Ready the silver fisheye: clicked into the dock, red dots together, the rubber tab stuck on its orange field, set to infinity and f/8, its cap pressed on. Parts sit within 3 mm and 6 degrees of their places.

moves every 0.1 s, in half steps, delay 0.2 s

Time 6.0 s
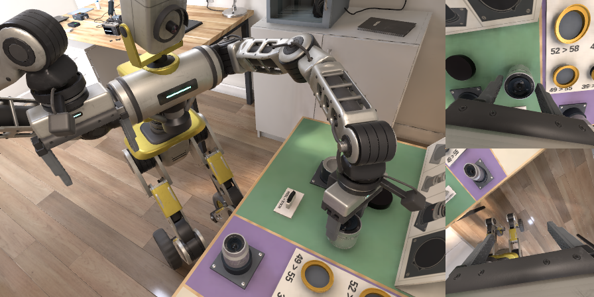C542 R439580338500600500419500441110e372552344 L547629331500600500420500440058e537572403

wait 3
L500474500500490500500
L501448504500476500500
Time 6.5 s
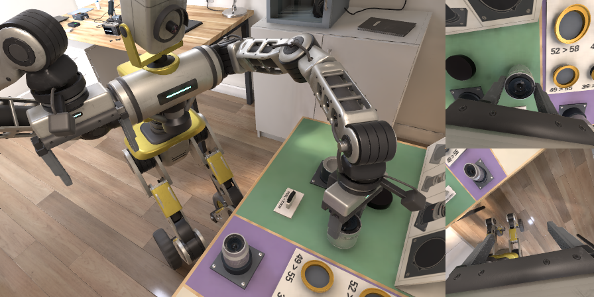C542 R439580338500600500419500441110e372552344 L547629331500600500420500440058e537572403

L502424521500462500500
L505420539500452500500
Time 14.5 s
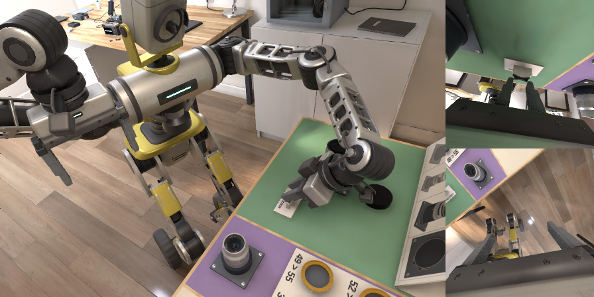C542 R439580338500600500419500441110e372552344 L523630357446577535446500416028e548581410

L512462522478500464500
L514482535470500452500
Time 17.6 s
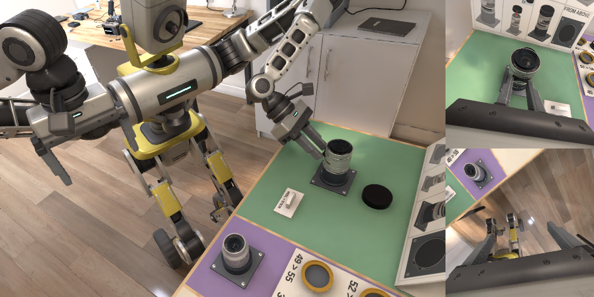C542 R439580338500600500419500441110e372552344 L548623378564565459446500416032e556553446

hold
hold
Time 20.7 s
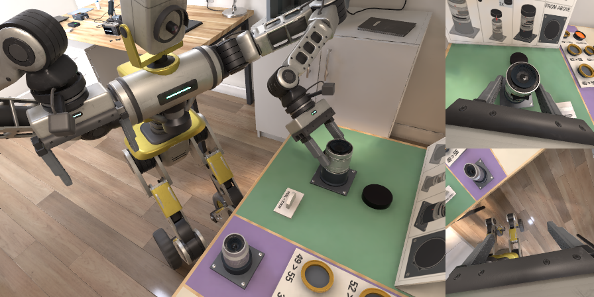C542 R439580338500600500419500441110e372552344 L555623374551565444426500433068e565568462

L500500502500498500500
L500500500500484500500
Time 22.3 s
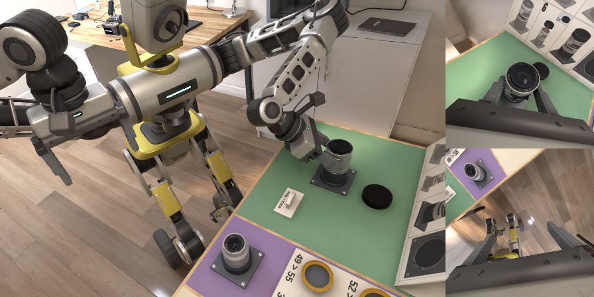C542 R439580338500600500419500441110e372551344 L554623374576565499499500400058e554561427

hold
L500500500500500500528
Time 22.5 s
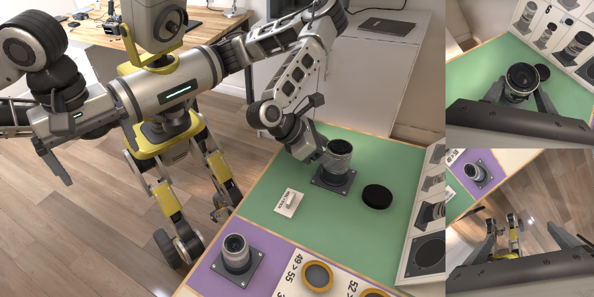C542 R439580338500600500419500441110e372552344 L554623374576564500500500400058e554561427

hold
hold
hold
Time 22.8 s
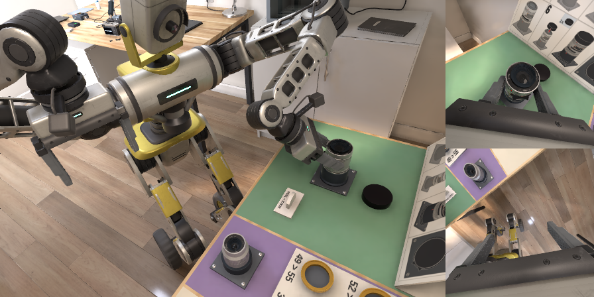C542 R439580338500600500419500441110e372552344 L554623374576564500500500400079e554561427

L500502500500504500500
L500508500498520498500
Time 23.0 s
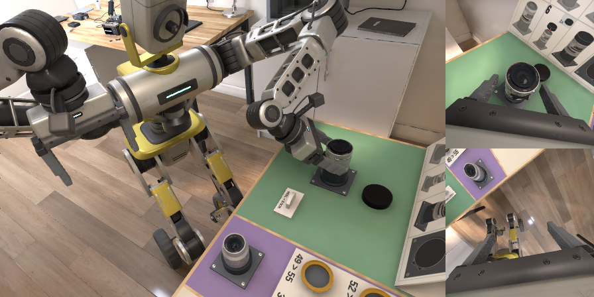C542 R439580338500600500419500441110e372552344 L554623374576564500500500400086e554561427

L500514502497540493500
L497520504497554491497
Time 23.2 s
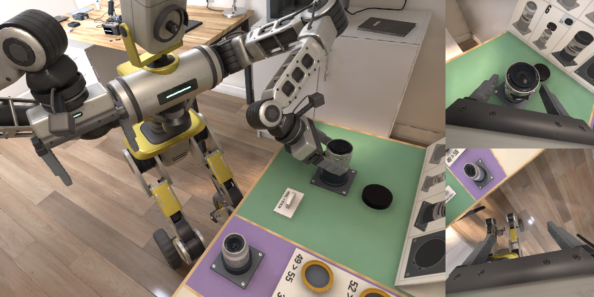C542 R439580338500600500419500441110e372552344 L554623374576564499498500400086e554561427

L495522505497558491500
L493520505497554493500
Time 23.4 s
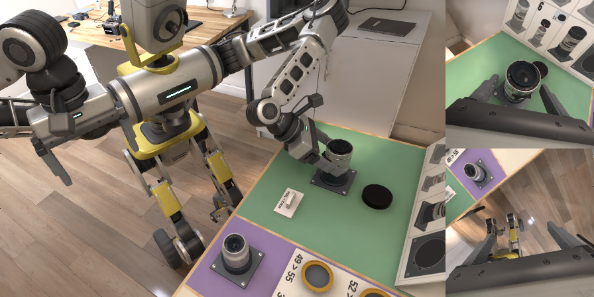C542 R439580338500600500419500441110e372552344 L554625374577562483479499402086e557562433

L493516505499546494485
L495510503501526496500
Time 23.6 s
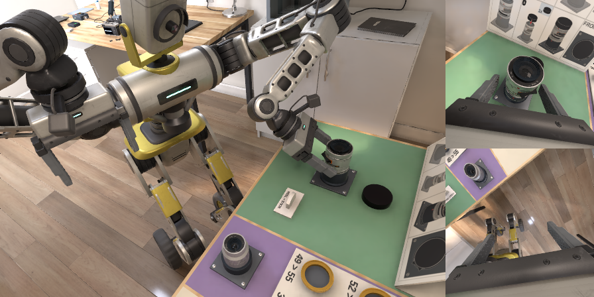C542 R439580338500600500419500441110e372552344 L554628374573559466458499409083e560563440

L498502502500508500486
L500500500
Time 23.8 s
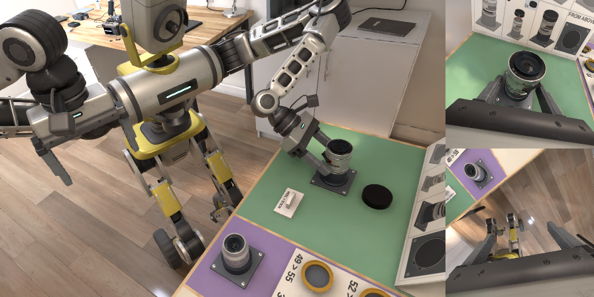C542 R439580338500600500419500441110e372552344 L553629375568558455445500416068e562564444

L500500500500498500500
L500500498500488500500
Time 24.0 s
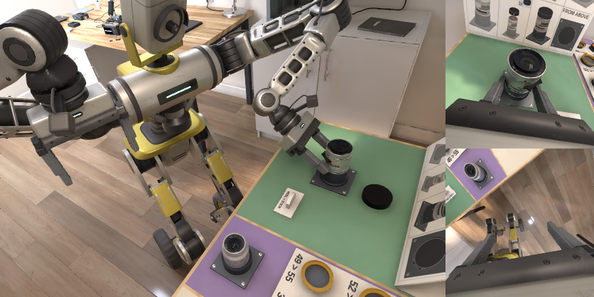C542 R439580338500600500419500441110e372552344 L553629375568558454444500417057e562564444

L500500498500476500497
L500500498500472500500
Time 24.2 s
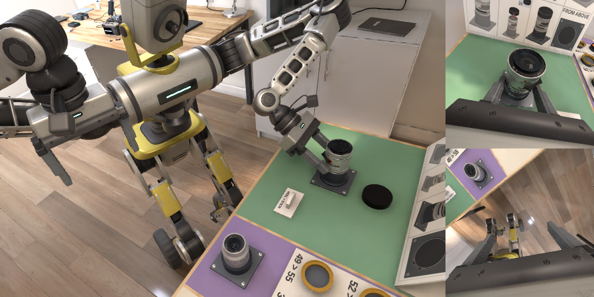C542 R439580338500600500419500441110e372552344 L553629375568558455445500417057e561564442

L500500498500472500500e480496454
L501500496500470500500
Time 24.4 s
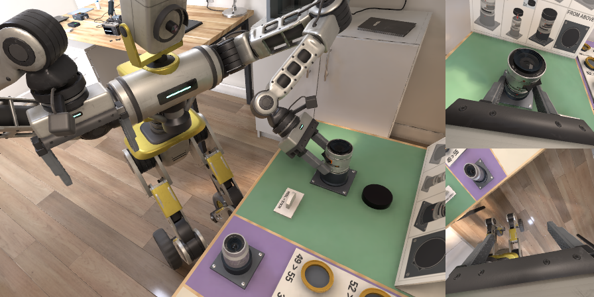C542 R439580338500600500419500441110e372551344 L553629375572558463454500411057e560564437

L501500496500470498500
L501500496498472500500
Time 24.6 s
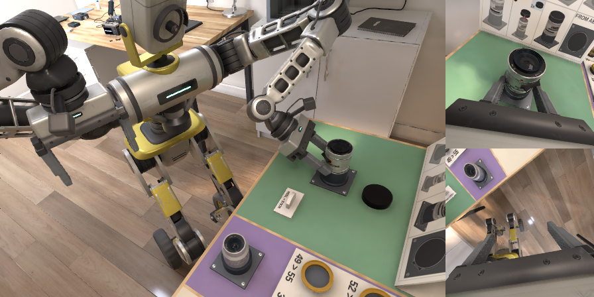C542 R439580338500600500419500441110e372552344 L553629375575558468461500408057e559563435

L501500496498472500500
L503500496500472500500
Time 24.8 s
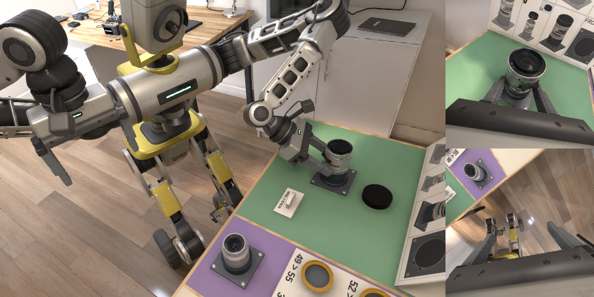C542 R439580338500600500419500441110e372552344 L552629374578558478472500404057e556563430

L503500496500476500500
L502500498500486500500
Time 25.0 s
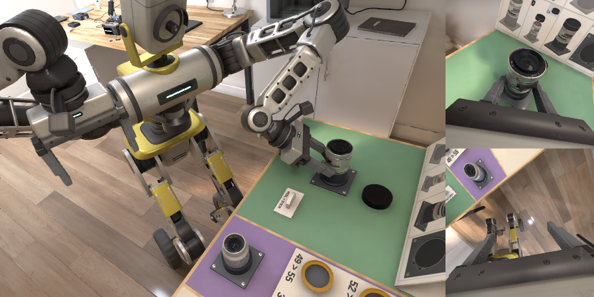C542 R439580338500600500419500441110e372552344 L552629374581558488486500401057e554565425

hold
hold
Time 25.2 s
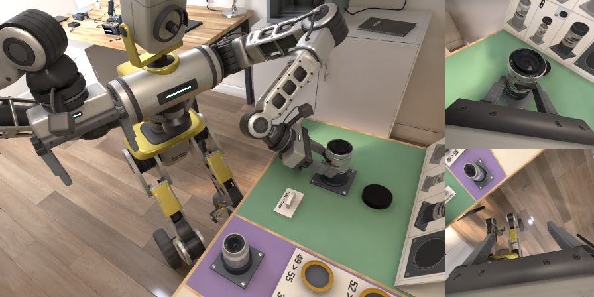C542 R439580338500600500419500441110e372552344 L552629374581558495494500400057e553565423

L502500498500500498530
hold
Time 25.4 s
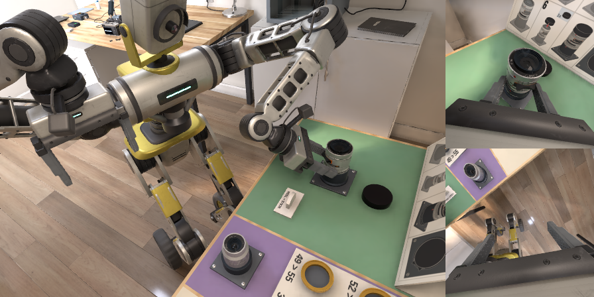C542 R439580338500600500419500441110e372552344 L552629374581558496495500400057e553565423

hold
hold
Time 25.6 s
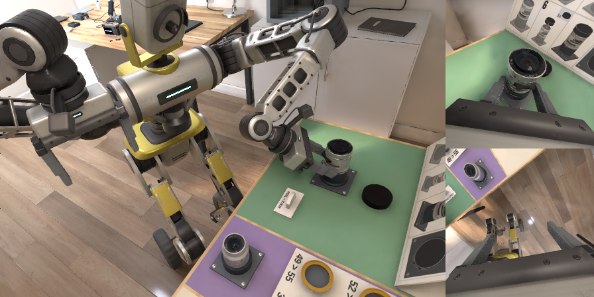C542 R439580338500600500419500441110e372552344 L552629374582558496495500400074e553565422

L498498502
L482486501e485478495
